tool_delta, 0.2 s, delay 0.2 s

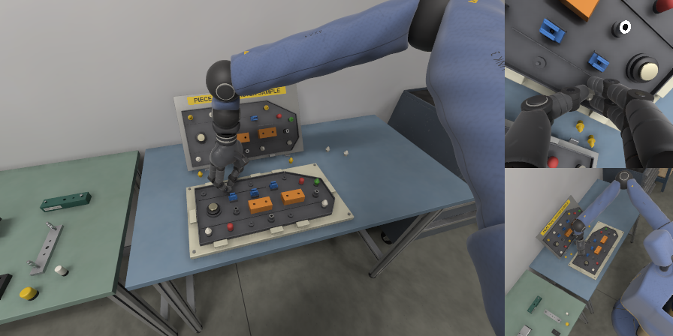R -87 555 511, -6 100 -5, -71 -8 -70, 0, tips 0 -11 176, 15 7 177, -15 12 178. Head -2 43. Camera 595, 0 68 73, 100 0 0

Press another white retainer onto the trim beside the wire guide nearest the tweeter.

R501499514500500500500t500504499i500500501m500495499
